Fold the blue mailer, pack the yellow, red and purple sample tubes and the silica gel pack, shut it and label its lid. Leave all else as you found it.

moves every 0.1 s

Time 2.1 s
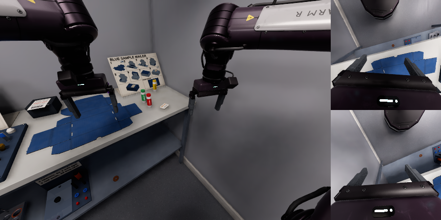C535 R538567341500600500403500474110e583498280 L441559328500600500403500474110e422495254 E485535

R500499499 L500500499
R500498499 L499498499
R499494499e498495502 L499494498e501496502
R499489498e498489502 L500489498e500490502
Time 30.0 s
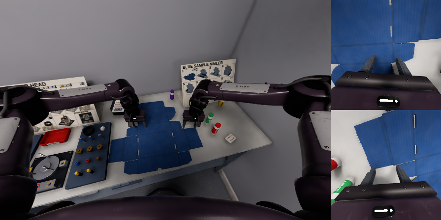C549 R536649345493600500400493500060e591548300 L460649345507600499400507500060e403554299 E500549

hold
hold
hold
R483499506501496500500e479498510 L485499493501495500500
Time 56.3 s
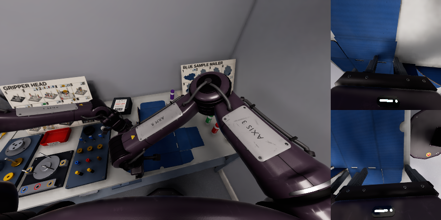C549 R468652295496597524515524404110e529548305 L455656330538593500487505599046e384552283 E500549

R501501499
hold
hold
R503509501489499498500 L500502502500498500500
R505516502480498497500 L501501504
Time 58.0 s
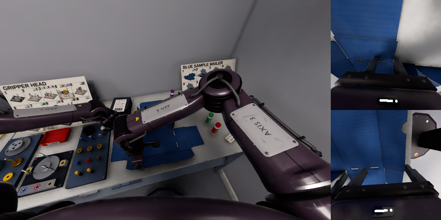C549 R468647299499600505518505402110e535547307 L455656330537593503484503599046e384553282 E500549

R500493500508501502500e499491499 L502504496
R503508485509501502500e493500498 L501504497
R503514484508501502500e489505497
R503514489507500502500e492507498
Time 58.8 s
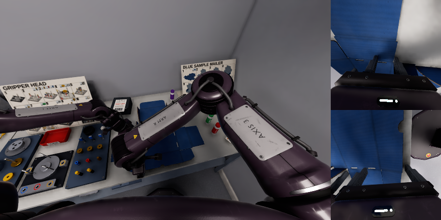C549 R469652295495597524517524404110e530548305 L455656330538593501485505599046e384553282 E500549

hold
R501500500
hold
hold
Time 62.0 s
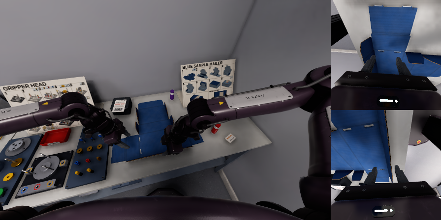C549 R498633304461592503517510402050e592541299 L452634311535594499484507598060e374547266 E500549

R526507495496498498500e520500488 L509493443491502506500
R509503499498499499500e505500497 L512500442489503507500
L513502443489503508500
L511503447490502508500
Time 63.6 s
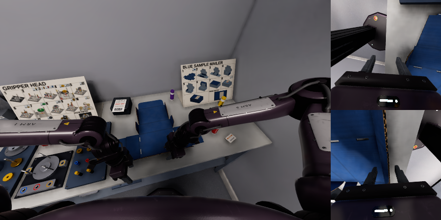C549 R500651304462592498523507403050e593549299 L460645279521596480483524595060e379549276 E500549

R497516501500500500460
R499505503500500500460
R500500505
R499499506500500500460
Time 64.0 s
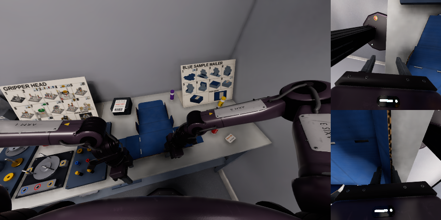C549 R499654306462592498523507403019e591552301 L460645279522596480483524596060e379549276 E500549

R499499505
R500500504500500500500 L500500502
L495500514503499501500
L491501526507498501500
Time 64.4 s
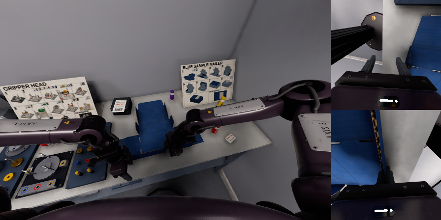C549 R499654308462592498523507403003e590552301 L458646283521596483481521596060e379549276 E500549

L492503529511498502500
L496504526514498504500
L504503527513498503500
L513502527509498502500
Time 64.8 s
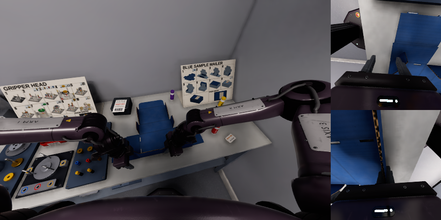C549 R499654308462592498522507403003e590552301 L458647296518598501478503598059e380549276 E500549

L523501524
L531501518502500500500e528497534
L533505511504500496500e521503524
L533509506506500492500e510512511
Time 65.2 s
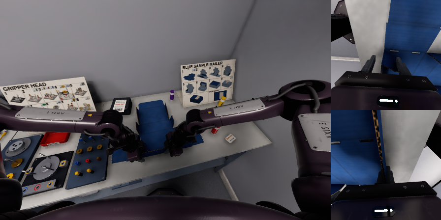C549 R499654307462592498523507403003e590552301 L470649303521598507477498597060e389549288 E500549

L532511503507501490500e506515507
L529511503507501490460e503515505
L518507502505500493460
L506503500502500496460
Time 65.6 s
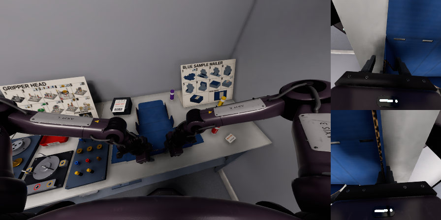C549 R499654307462592498523507403003e590552301 L481653305532594515477493597052e391555290 E500549

hold
L500501498500500499460
R500500500 L500501498500500498470
R500500500500501500537 L500501499
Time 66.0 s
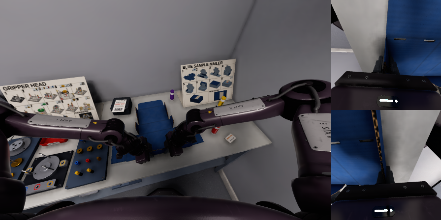C549 R499654307462592498523507403003e590552301 L481653305535593515477493597012e390556289 E500549

R500499500
R501498500
L501501499500501500500
R502493499501500500540
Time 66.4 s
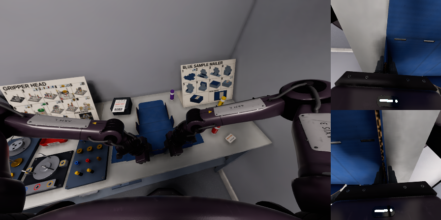C549 R499653308462592498522507403019e590552301 L481653305535593515477493597011e389556288 E500549

R508476498500500500540
R515459498499500500533e519473487
R524456495497499497500e520470484
R533464490493498492500e515474485
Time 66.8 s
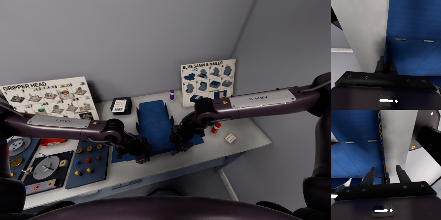C549 R507637306465594495523504403060e597542296 L481653305535592515477493597011e389556289 E500549

R542477485488497487500e506479490
R547488483485496484500e501483495
R548499487487497486500e501490496
R544505492491498490500e504496495
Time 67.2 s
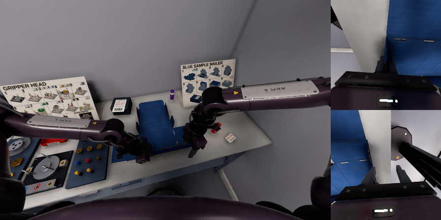C549 R527633301485596476526481405060e600535292 L481653305535592515477493597011e389556289 E500549

R528505495495499494500
R512502497497499497500
R503500499
hold
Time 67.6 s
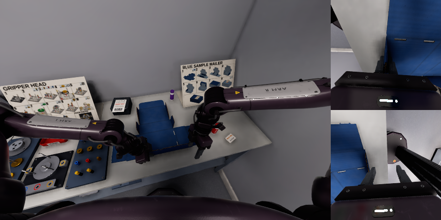C549 R532634300489596473526476406060e601534291 L481653305535592515477493597011e389556288 E500549

hold
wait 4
R499500499
hold
hold
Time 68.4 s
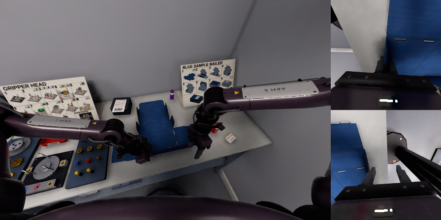C549 R532634300489596473526476406060e601534291 L481653305535592515477493597011e389556288 E500549

hold
R503508498501501500500
R505518498
R504524498
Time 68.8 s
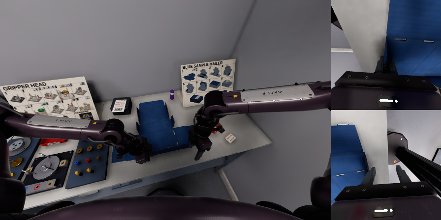C549 R533640300489596473525477406060e601536292 L481653305535592515478493597011e389556289 E500549

R501524501501501501500
R500517510506502502500
R499508519511502502500
R496505521513502502500e503499498
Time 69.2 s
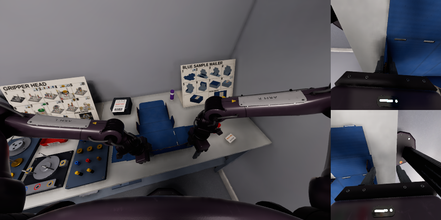C549 R533646306486598484524488404059e602540292 L481653305535592515477493597011e389556289 E500549

R491504521513503503500
R484503520510503502500
R477501517505501501500
R470499509
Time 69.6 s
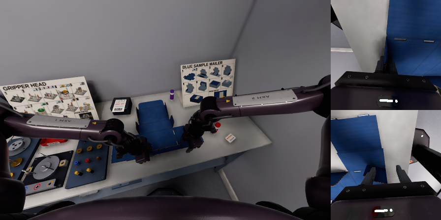C549 R524647313483598496522500402059e599541294 L481653305535592515477493597011e389556288 E500549

R468500501501500501500
R468504495502500505500e484507511
R469509490502500510500e495512505
R469511489502500513500
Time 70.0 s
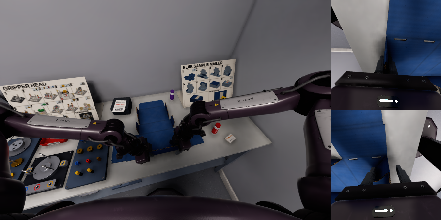C549 R510650311473596498521504402060e593545299 L481654305535592515477493597011e389556288 E500549

R472511490502499512500
R483506494501499507500
hold
hold
R501500499500500500460
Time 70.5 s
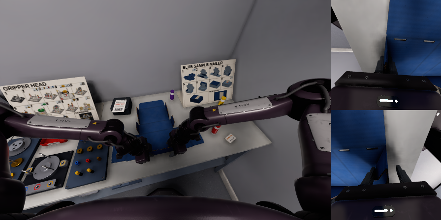C549 R504652309465594499521507403060e593550300 L481654305535592515478493597011e389556288 E500549

R501500499500500500460
R501500499500500500460
hold
R501499499500500500460
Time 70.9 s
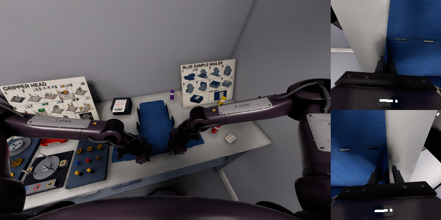C549 R504653309465594499522507403029e593550300 L481654305535592515478493597011e389556288 E500549

R501499499500500500464
hold
hold
hold
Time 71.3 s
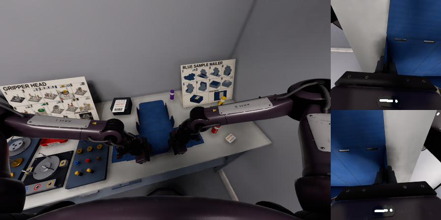C549 R504652309465594499521507402011e593550300 L481654305535592515477493597011e389556288 E500549

R501500496500500500500 L501501496
R502500492500501500500 L502501493500502500500
R503500490500502500500 L503501492500503500500
R504500492500502500500 L503501494500504500500
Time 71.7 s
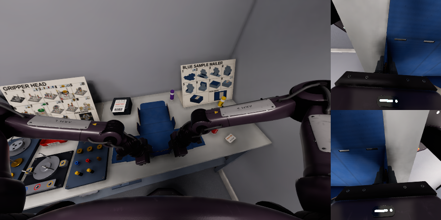C549 R505652307465594501518508402011e594550299 L482654303535592514480493598011e389556288 E500549

R504500493500503500500 L504501496500505500500
R504500493500504500500 L504501497500506500500
R505500494500506500500 L504501499500507500500
R505500495500507500500 L505501502500509500500
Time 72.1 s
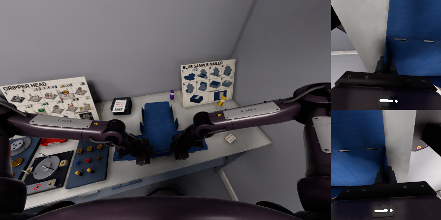C549 R507652305465594504509508401011e597551298 L483654302537592511488493599011e390556289 E500549

R506500496500508500500 L505501504500510500500
R505500496500509500500e504501497 L505501504500510500500
Re501499499 L503501503500507501500
R501500499500501500500
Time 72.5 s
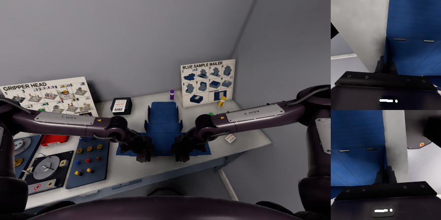C549 R508653304466594508499508400011e598552296 L485654304538592507499493600011e392556291 E500549

hold
hold
R499501500500499502540 L504500500500501500540
R497502502500499504540 L507499502500502500540
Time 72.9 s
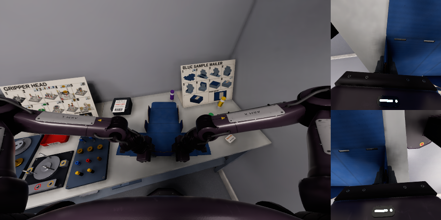C549 R509653304464593507499508400011e599552296 L485654304537592507499493600011e393556292 E500549

R494501506500499503540 L510498505500502500540
R491501510500499502540 L513498509500501500540
R492500510500500501540 L509499510500500501540
R493497506500500501540 L507497507500500500540
